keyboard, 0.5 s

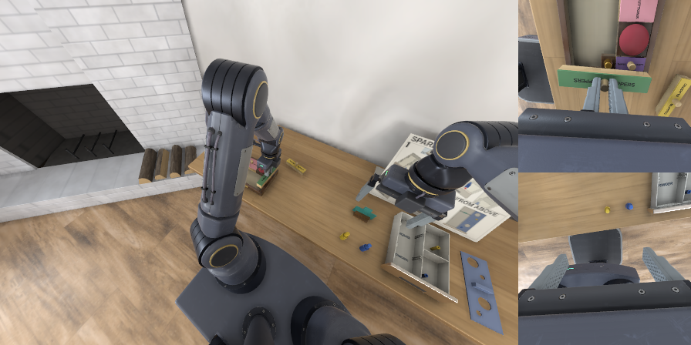R 312 403 174, 0 100 0, 80 0 -59, 110. L 41 634 451, 0 100 0, 59 0 81, 11. Camera 737, 0 82 58, 100 0 0

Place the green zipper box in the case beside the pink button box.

L> a100 r1 w69 q3 x11
